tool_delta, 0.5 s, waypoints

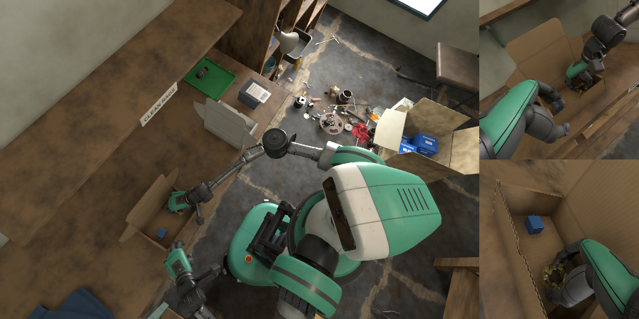R -119 1139 212, -1 100 -1, -99 -1 -12, 48, tips 15 11 124, 24 71 125, 7 79 125, -10 42 56, -22 42 51. L -70 1004 37, 10 95 30, 68 15 -72, 32, tips 15 -23 124, 23 -70 126, 6 -70 125, -10 -40 66, -21 -39 59. Base. Camera 1965, 12 92 37, 99 -13 0

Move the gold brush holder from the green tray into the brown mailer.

R499499506500500500485t501518498i499489498m500493498r500500501l501499501 L500500500t500500500i500500500m500500500r500500499l500500500
